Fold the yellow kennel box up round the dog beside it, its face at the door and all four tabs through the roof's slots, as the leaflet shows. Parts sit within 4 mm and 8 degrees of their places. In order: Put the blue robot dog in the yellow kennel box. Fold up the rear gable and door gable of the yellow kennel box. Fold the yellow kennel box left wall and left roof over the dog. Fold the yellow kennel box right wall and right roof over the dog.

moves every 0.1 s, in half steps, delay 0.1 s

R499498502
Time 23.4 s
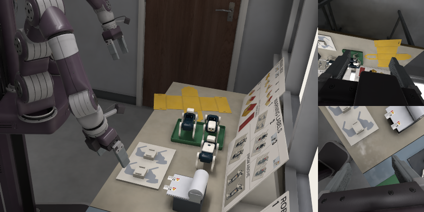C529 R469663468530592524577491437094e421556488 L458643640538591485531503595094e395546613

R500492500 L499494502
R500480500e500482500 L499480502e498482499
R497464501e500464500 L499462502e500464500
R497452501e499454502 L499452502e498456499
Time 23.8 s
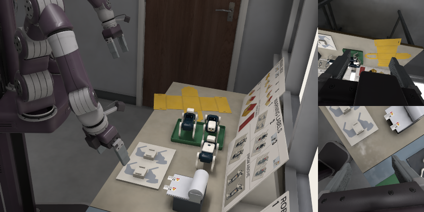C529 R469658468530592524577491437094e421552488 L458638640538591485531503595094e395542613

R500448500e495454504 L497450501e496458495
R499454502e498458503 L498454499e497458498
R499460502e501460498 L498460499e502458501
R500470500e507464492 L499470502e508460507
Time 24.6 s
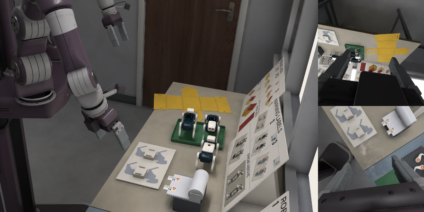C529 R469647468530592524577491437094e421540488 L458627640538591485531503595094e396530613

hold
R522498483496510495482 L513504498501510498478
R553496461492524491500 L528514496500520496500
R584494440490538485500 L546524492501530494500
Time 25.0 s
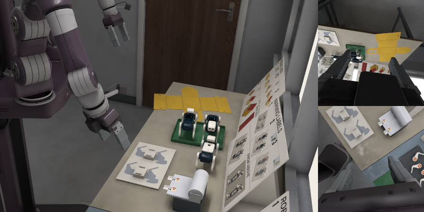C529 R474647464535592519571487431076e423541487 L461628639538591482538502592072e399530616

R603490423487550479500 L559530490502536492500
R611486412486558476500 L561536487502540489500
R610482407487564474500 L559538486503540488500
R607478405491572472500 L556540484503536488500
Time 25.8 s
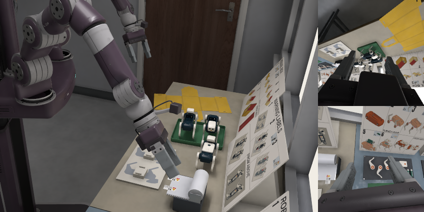C529 R517642427553574458472469409076e443554483 L485646632536587466581489558072e426542630

R546500453510588471500 L539552477503532488500
R532514477513588473500 L536554475505530487500
R518528501519588476500 L531556474505530487500
R505544531524588479500 L530558473505530487500
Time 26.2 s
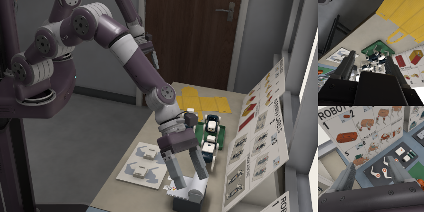C529 R525646421531572438417488445076e456564485 L494659626534585460591481537072e438552632

R497560561528588484500 L528558472504528489500
R492568590531584490500 L523560472506526490500
R489570607533576496500 L517558471506526490500
R488556597529558498500 L511548477503522490500
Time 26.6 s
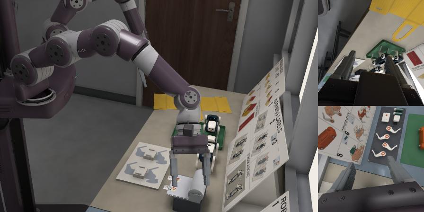C529 R524660439499583445400502503076e467577491 L499672620532584457595473516072e448563632

R489538575521538500500 L507534483502514492500
R492518542511520502500 L501516491503506495500
L499502497501502498500
hold
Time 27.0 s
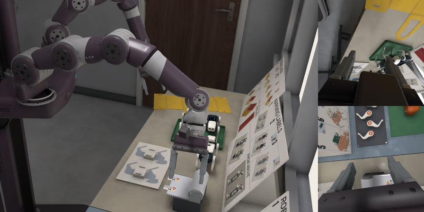C529 R522665449490588454402500522076e469581494 L500677617532584456595469509072e450567632

hold
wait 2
L497498501
R495496501 L496496500
hold
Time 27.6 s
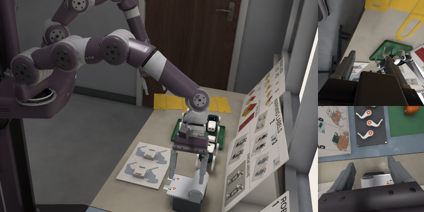C529 R522665449490588454402500521076e469581494 L501677617532584456595469510072e450567632

L497498501
hold
hold
B501502500
B504508499
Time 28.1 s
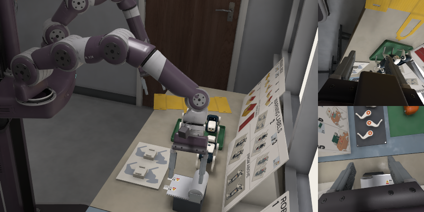C529 R522665449490588454402500521076e469581494 L500677617532584456595469510072e450567632

B507516498
B511525496
B515533495
B519540494
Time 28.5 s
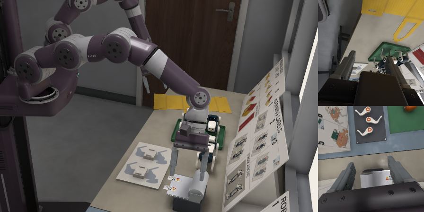C529 R524665456489588454403500522076e473581504 L504676624531584456595469509072e455567642

B522547494
B524552493
B526556492
R497496501 B528560491
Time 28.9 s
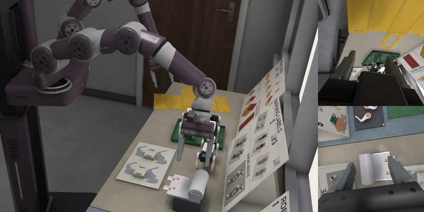C529 R531665475488588454403500524076e480581524 L514677644530584455595469507072e466567663

B529562491
B529562492
B529562492
B528560491
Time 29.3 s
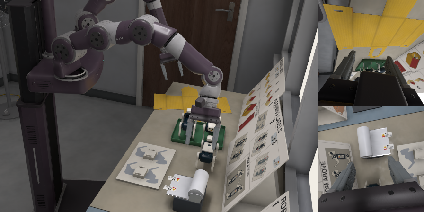C529 R540665498487588454404500527076e490581549 L527677668529584454595469504072e479567688

B527558492
B525554493
B523549493
B519542494
